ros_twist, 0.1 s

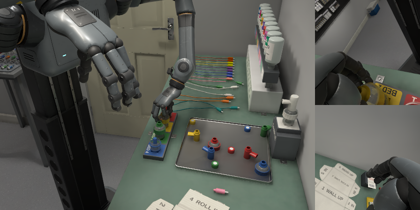R 516 -253 507, 0 0 -100, 100 0 0, 96, tips 17 -13 122, 29 106 123, 6 107 125, -18 107 121. L 270 229 68, 1 0 -100, 24 97 0, 40, tips 18 -17 124, 26 -74 125, 6 -74 125, -14 -43 56. Base. Camera 851 -529 729, -53 66 -53, 79 61 -4

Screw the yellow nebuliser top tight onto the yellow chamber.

right_twist: {linear: {x: 0.000, y: 0.000, z: 0.000}, angular: {x: 0.00, y: 0.00, z: 0.00}}
right_gripper: {position: 0.096}
right_thumb: {thumb_x: 0.000, thumb_y: 0.000, thumb_z: 0.000}
right_index: {index_x: 0.000, index_y: 0.000, index_z: 0.000}
right_middle: {middle_x: 0.000, middle_y: 0.000, middle_z: 0.000}
right_ring: {ring_x: 0.000, ring_y: 0.000, ring_z: 0.000}
left_twist: {linear: {x: -0.009, y: 0.002, z: 0.014}, angular: {x: 0.00, y: 0.00, z: 0.00}}
left_gripper: {position: 0.042}
left_thumb: {thumb_x: 0.000, thumb_y: 0.000, thumb_z: 0.000}
left_index: {index_x: 0.000, index_y: 0.000, index_z: 0.000}
left_middle: {middle_x: 0.000, middle_y: 0.000, middle_z: 0.000}
left_ring: {ring_x: 0.000, ring_y: 0.000, ring_z: 0.000}
cmd_vel: {linear: {x: 0.000, y: 0.000}, angular: {z: 0.00}}
